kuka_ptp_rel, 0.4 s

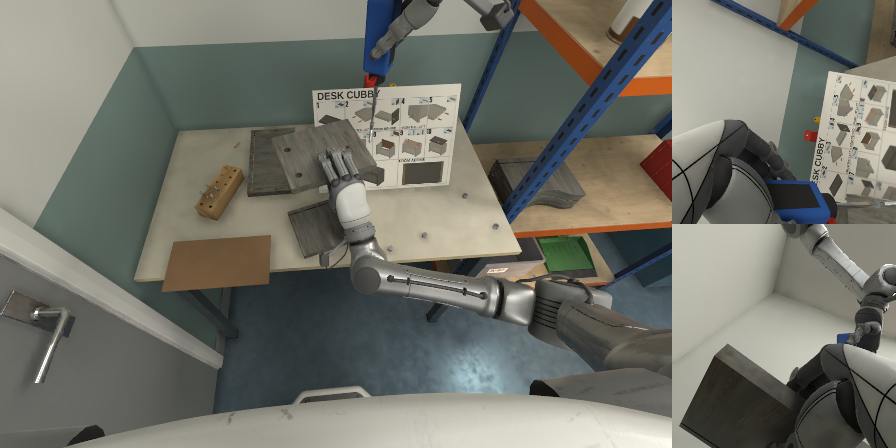R joints 25 31 -66 109 81 64 -67, 600 -29 1094, 96 29 0, 0 0 100, 27, tips 15 27 134, 25 69 135, 6 72 135, -11 69 131. L joints 128 19 -101 76 -95 70 -135, 627 -132 1323, 26 47 -84, -87 50 1, 35, tips 14 -22 134, 26 -73 136, 6 -74 136, -11 -74 131. Torso joints 884. Base. Head -5 56. Camera 127 -8 1571, 55 -5 -83, -9 -100 0

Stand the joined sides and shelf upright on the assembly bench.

R: GRIP(15.5)
R: SET_thumb({thumb_x 1.5, thumb_y 3.9, thumb_z 0.1})
R: SET_index({index_x 0.0, index_y -6.1, index_z 0.1})
R: SET_middle({middle_x 0.0, middle_y -5.0, middle_z 0.0})
R: SET_ring({ring_x 0.0, ring_y -6.2, ring_z 0.1})
L: GRIP(20.0)
